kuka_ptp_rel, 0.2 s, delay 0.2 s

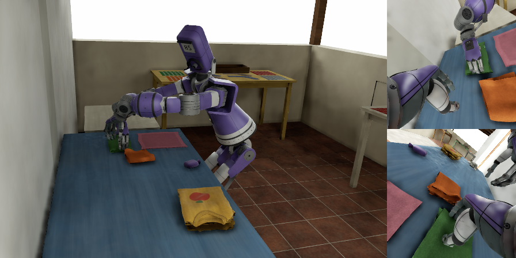R joints 98 20 -75 74 93 -63 -45, 547 39 823, 0 0 -100, 0 100 0, 49, tips 15 15 124, 21 79 125, 4 79 125, -13 79 121. L joints 129 52 -102 79 119 -55 -40, 602 224 942, -1 1 -100, -53 85 1, 30, tips 15 -24 124, 21 -69 126, 4 -70 126, -12 -70 122. Torso joints 372. Base. Camera 697 1872 1560, -27 -91 -32, -96 27 5

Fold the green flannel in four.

R: PTP_REL {A1 -0.38, A2 -0.24, A3 -0.04, A4 -0.58, A5 -0.10, A6 0.24, A7 -0.49}
R: GRIP(49.3)
L: PTP_REL {A1 -0.05, A2 -0.08, A3 0.02, A4 -0.16, A5 0.05, A6 -0.03, A7 -0.09}
